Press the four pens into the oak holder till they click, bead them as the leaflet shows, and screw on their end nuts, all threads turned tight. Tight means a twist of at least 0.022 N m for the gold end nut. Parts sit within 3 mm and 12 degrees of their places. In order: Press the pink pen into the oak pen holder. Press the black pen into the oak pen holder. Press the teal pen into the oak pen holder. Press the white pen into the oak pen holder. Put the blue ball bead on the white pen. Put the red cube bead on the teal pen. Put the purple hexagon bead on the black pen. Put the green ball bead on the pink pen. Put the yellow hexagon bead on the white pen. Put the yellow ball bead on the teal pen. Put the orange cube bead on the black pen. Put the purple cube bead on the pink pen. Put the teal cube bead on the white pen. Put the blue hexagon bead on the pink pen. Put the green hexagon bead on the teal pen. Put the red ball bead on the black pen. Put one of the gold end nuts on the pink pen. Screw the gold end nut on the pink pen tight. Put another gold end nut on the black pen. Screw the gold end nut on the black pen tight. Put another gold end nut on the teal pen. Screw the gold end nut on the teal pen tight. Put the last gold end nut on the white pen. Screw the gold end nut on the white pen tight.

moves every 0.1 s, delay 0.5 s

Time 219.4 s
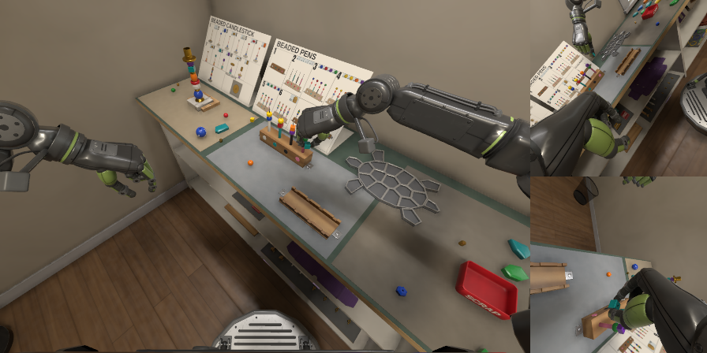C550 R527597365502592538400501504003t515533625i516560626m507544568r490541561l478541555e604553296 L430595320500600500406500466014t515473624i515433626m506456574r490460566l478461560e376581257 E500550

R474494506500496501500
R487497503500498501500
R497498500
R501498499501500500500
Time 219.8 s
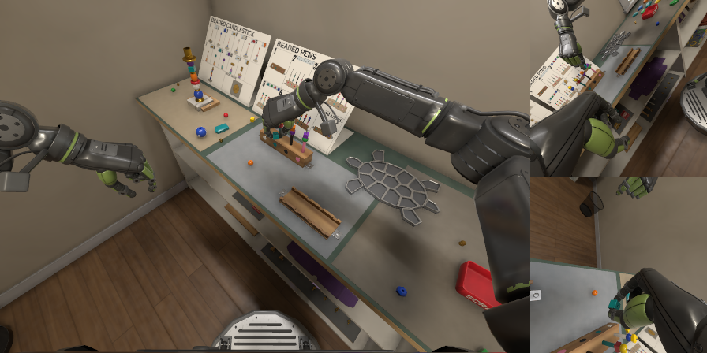C550 R505594371497593537400500490003t515533625i516560626m507544568r490541561l478541555e585552308 L430595320500600500406500466014t515473624i515433626m506456574r490460566l478461560e376581257 E500550

hold
hold
hold
hold
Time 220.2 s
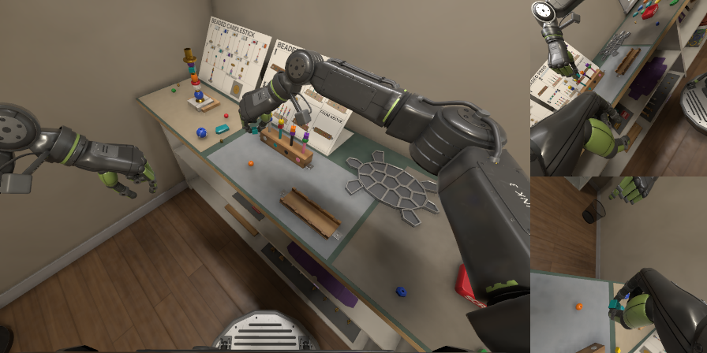C550 R492592374494593537401500483003t515534625i516560626m507544568r490541561l478541555e573552312 L431596320500600500406500466014t515473624i515433626m506456574r490460566l478461560e377582257 E500550

R502500499
R503500499
hold
hold
hold
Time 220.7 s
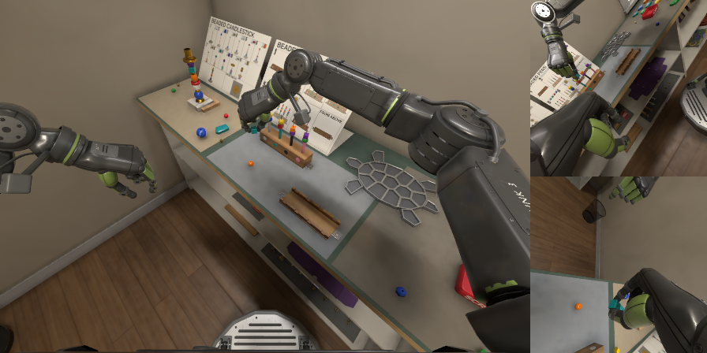C550 R492592375494592538401500483003t515534625i516560626m507544568r490541561l478541555e572552312 L431596320500600500406500466014t515473624i515433626m506456574r490460566l478461560e377582257 E500550

B500502499
B502506494
B504512488
B507520482
B509527476
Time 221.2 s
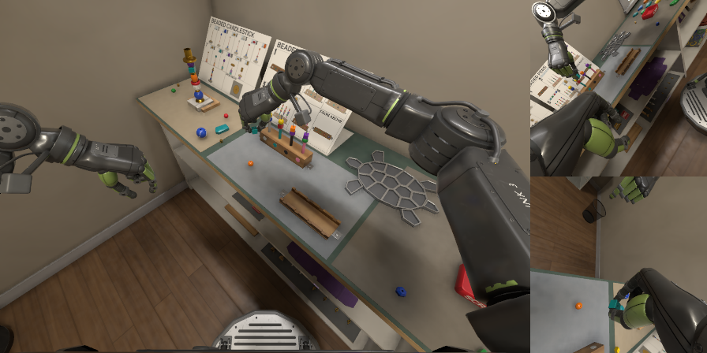C550 R492592375494592538401500483003t515534625i516560626m507544568r490541561l478541555e573552312 L431596320500600500406500466014t515473624i515433626m506456574r490460566l478461560e377582257 E500550

B511532470
B512537465
B514542461
B516547456
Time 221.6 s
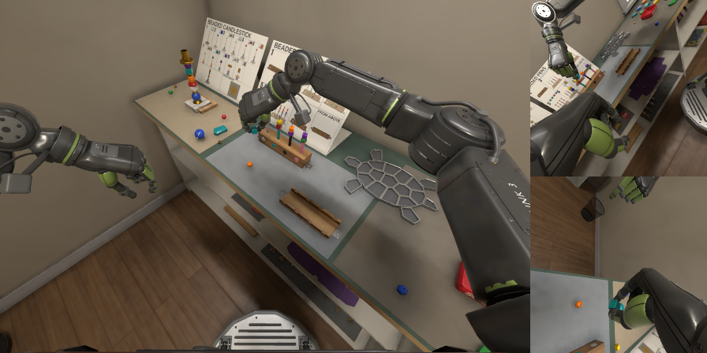C550 R492592375493592538401500483003t515534625i516560626m507544568r490541561l478541555e572552312 L430596321500600500406500466014t515473624i515433626m506456574r490460566l478461560e376582256 E500550

B518551452
B520554449
B521556448
B521558446
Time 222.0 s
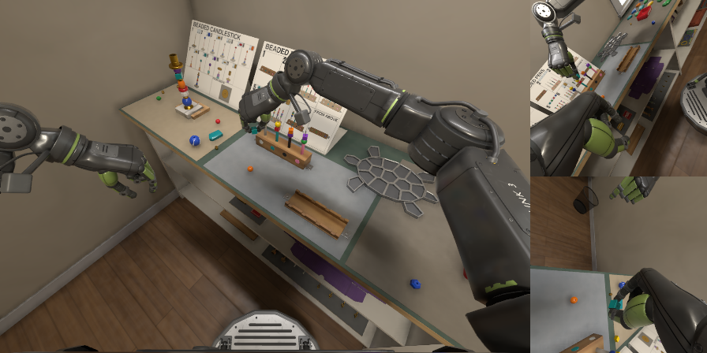C550 R492593375494592538401500483003t515534625i516560626m507544568r490541561l478541555e573552312 L430596321500600500406500466014t515473624i515433626m506456574r490460566l478461560e378582255 E500550

B521560444
B522560443
R501498498 B522559444
Rt502508498i501493498 B521558445
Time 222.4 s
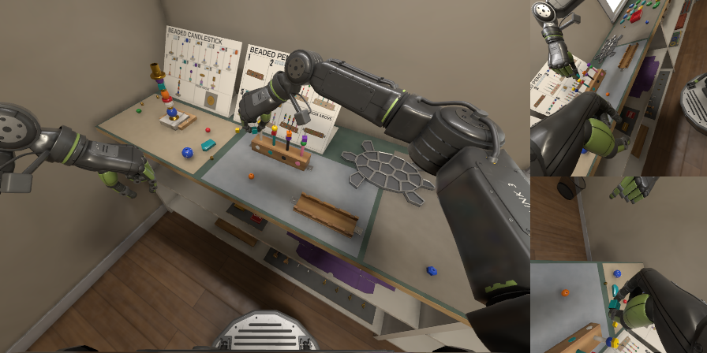C550 R492592375494592538401500483003t515534625i516560626m507544568r490541561l478541555e574552313 L430596321500600500406500466014t515473624i515433626m506456574r490460566l478461560e379582254 E500550

B520557447
B520555449
B519551452
B517547456
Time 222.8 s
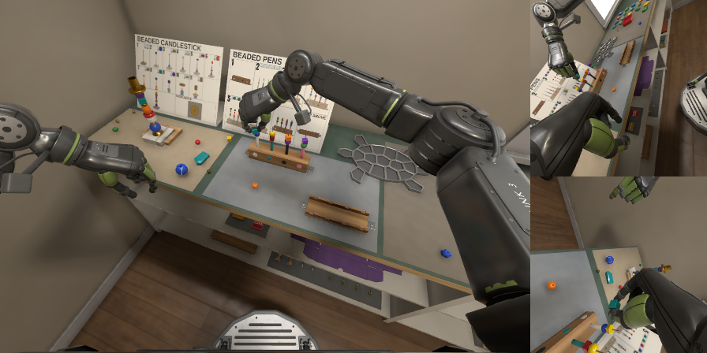C550 R492592375494592538401500483003t515534625i516560626m507544568r490541561l478541555e574552313 L431596321500600500406500466014t515473624i515433626m506456574r490460566l478461560e380582254 E500550

B515543460
B513538465
B511532470
B508526475
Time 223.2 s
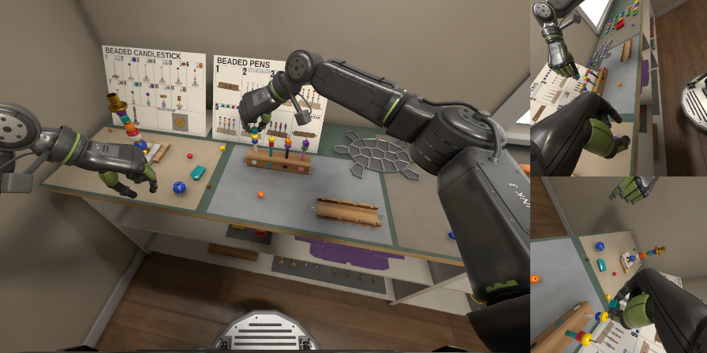C550 R493592375494592538401500483003t515534625i516560626m507544568r490541561l478541555e575552312 L431596320500600500406500466014t515473624i515433626m506456574r490460566l478461560e380582254 E500550

B506520481
B505514487
B503507493
hold
